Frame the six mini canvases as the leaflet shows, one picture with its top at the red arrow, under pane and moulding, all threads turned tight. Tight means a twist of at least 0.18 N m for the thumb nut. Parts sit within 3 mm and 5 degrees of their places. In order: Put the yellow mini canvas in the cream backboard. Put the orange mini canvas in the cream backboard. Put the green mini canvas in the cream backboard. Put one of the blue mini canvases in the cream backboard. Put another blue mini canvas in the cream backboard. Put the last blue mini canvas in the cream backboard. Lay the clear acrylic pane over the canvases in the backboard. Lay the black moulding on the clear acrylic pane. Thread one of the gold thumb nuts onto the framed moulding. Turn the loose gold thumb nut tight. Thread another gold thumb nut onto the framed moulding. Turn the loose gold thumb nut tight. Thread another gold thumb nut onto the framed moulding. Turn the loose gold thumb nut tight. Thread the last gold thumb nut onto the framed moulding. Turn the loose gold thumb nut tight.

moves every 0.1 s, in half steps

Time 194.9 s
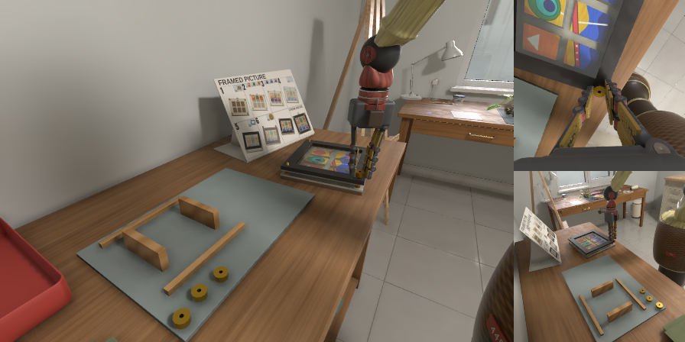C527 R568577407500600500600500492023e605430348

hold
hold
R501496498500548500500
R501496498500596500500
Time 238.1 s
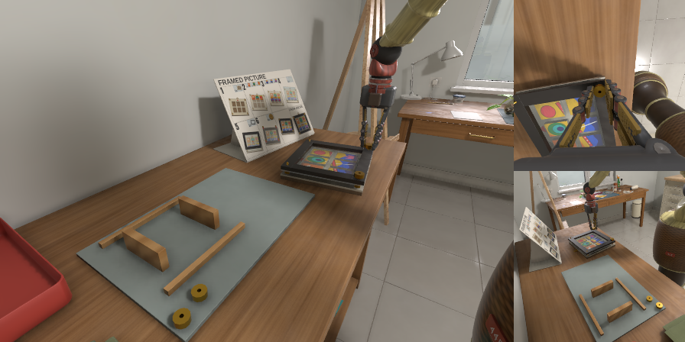C527 R593577458500600500577500436023e614443378

R502500497500622500500
R502500497500624500500
R502500497500624500500
R501500496500624500500
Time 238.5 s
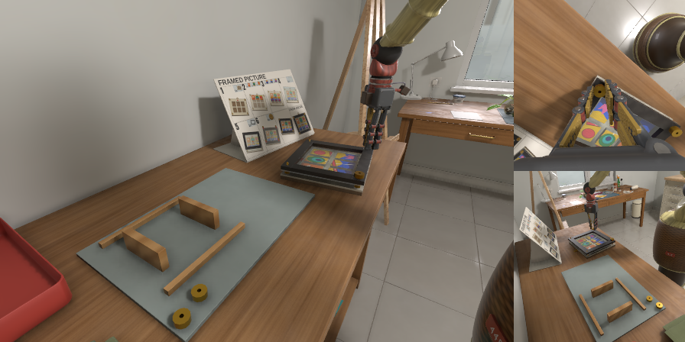C527 R593577458500600500501500400023e615443378

R501500496501624498500
R501500496500624500500
R499500497500624500500
R499500497500624500500
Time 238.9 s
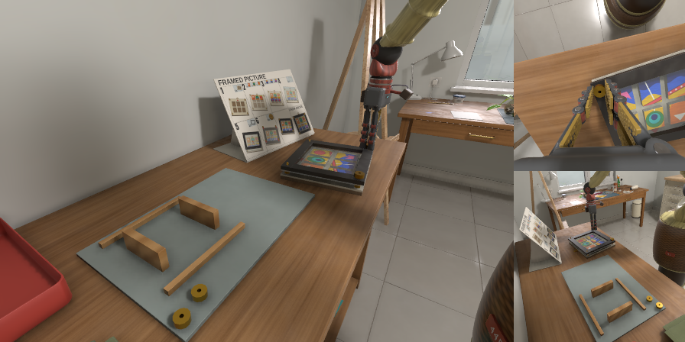C527 R593577458500600500424500435023e614443378

R499500497500624500500
R499500497500624500500
R499500497500624500500
R499500497500624500500
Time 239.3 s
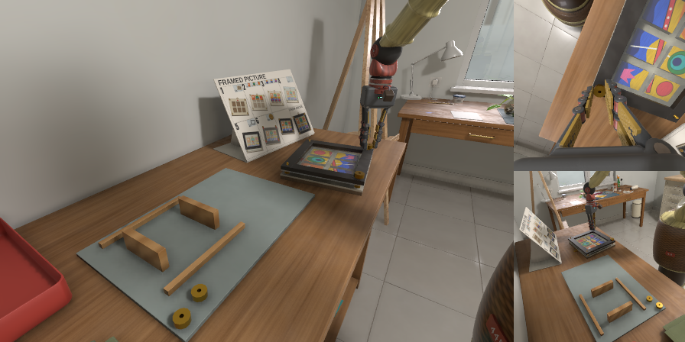C527 R594577458500600500401500515023e614443378

R499500497500624500500
R499500497501624498500
R499500497501624498500
R498500499500624500500
